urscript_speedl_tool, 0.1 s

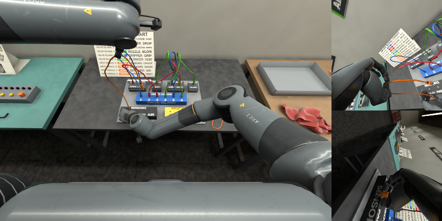R -194 640 376, 8 77 63, -98 -6 19, 22, tips 17 28 124, 25 67 125, 6 66 125, -14 66 121. L -167 273 405, -32 94 -10, 33 1 -94, 0, tips 18 -38 108, 24 -52 109, 6 -45 63, -14 -43 56. Base. Head 0 57. Camera 714, 0 84 54, 100 0 0

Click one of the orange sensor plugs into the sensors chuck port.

speedl(in_tool([0.000, 0.000, 0.000, 0.00, 0.00, 0.00]), a=5) # right
rq_move(225) # right
set_thumb([0.000, 0.018, 0.001]) # right
set_index([-0.010, -0.036, -0.001]) # right
set_middle([0.000, -0.013, 0.001]) # right
set_ring([0.001, -0.013, 0.000]) # right
speedl(in_tool([0.000, 0.000, 0.000, 0.00, 0.00, 0.00]), a=5) # left
rq_move(254) # left
set_thumb([0.000, 0.000, 0.000]) # left
set_index([0.000, 0.000, 0.000]) # left
set_middle([0.000, 0.000, 0.000]) # left
set_ring([0.000, 0.000, 0.000]) # left
set_base([0.000, 0.000, 0.00])
set_head([0.00, 0.00])
